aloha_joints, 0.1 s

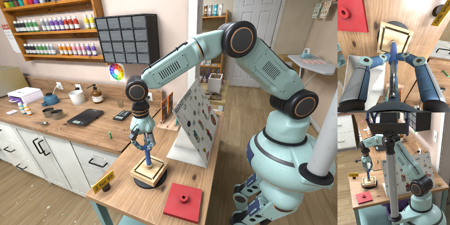R joints -29 40 74 -2 62 53, 523 293 167, -1 0 -100, 92 -38 -1, 14, tips 0 -16 146, 13 7 146, -13 7 146. Torso joints 315. Base. Camera 239 721 603, 33 -81 -49, -93 -35 -5
[-0.509, 0.692, 1.298, -0.036, 1.086, 0.919, 0.10, 0.000, -0.016, 0.146, 0.013, 0.007, 0.146, -0.013, 0.007, 0.146, 0.315, 0.000, 0.000, 0.000]

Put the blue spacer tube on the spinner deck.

[-0.510, 0.691, 1.298, -0.036, 1.087, 0.920, 0.09, 0.000, -0.018, 0.146, 0.013, 0.007, 0.146, -0.013, 0.008, 0.146, 0.315, 0.000, 0.000, 0.000]
